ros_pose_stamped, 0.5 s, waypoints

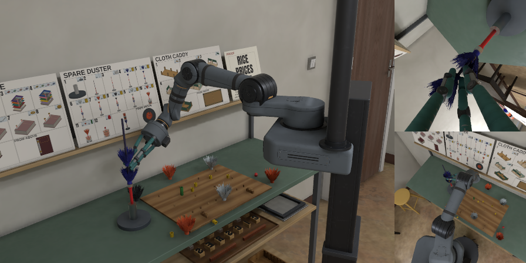R 693 134 254, 22 84 -50, -14 -48 -87, 21. Base. Camera -136 1270 888, 40 -85 -35, -91 -41 -4
pose: {position: {x: 0.6934, y: 0.1337, z: 0.2544}, orientation: {x: -0.857, y: 0.118, z: -0.061, w: 0.498}}
gripper: {position: 0.0209}
base: {forward: 0.0000, left: 0.0000, turn_left: 0.000}

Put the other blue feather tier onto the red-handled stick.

pose: {position: {x: 0.6934, y: 0.1339, z: 0.2424}, orientation: {x: -0.860, y: 0.119, z: -0.060, w: 0.493}}
gripper: {position: 0.0389}
base: {forward: -0.0001, left: 0.0000, turn_left: 0.000}
